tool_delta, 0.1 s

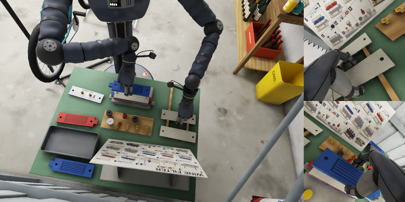R -46 812 465, 0 100 0, -16 0 -99, 50, tips 16 14 124, 24 79 126, 6 79 125, -10 43 56, -22 42 51. L 218 929 363, 0 100 0, 16 0 99, 61, tips 15 -9 125, 23 -85 126, 7 -85 125, -10 -40 66, -21 -39 59. Camera 1751, 7 90 44, 100 -8 0

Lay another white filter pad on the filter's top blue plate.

R500500504500500500485t502532492i499484498m499484496r500500500l500500500 L500499502500500500491t500496500i500503500m500505500r500500500l500500500
